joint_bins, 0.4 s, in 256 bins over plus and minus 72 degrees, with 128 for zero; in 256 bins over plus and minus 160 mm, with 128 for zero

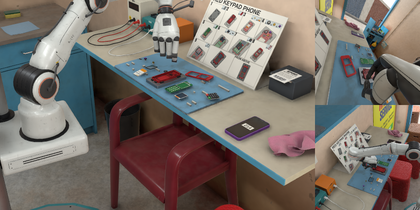R joints -25 44 61 -74 130 95, 650 142 60, 4 -5 -100, -45 -89 3, 0, tips 24 52 155, 26 80 157, 9 62 101, -14 57 90, -30 56 81. Torso joints 449. Base. Camera -131 -1332 791, 37 79 -49, 90 -44 -2

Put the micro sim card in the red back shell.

133 126 131 130 142 139 0 128 128 128 128 128 128 128 128 128 128 128 128 128 128 128 128 128 128 128
